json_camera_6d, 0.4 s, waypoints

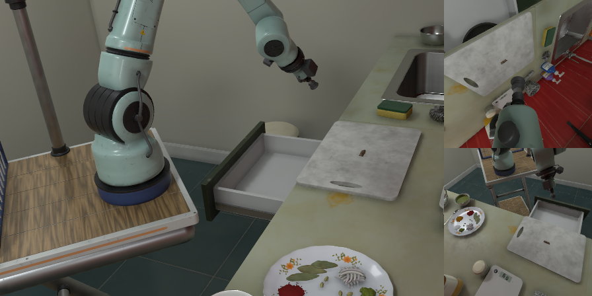R 245 -164 1395, 62 51 60, 32 -86 39, 40. Camera 883, -11 -88 -47
{"arm": {"position": [0.245, -0.164, 1.395], "rotation": [-0.718, 0.047, 0.694, 0.325, -0.860, 0.395], "gripper": 0.040}}

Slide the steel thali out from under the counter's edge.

{"arm": {"position": [0.240, -0.153, 1.434], "rotation": [-0.433, -0.307, 0.847, 0.565, -0.825, -0.010], "gripper": 0.040}}
